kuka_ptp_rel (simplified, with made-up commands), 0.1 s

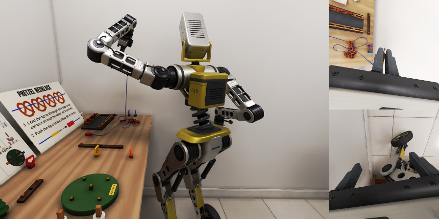R joints -57 0 19 135 15 -80 94, 80 -302 661, 0 -2 -100, -96 30 0, 110. L joints 133 60 -84 110 96 -102 -76, 417 272 1222, 59 4 -80, 66 -59 46, 7. Torso joints 363. Base. Camera -709 678 1208, 80 -53 -27, -54 -84 4

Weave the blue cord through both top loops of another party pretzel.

L: PTP_REL {A1 0.75, A2 -0.47, A3 0.80, A4 -0.78, A5 -0.51, A6 -0.31, A7 -0.42}
L: GRIP(0.0)
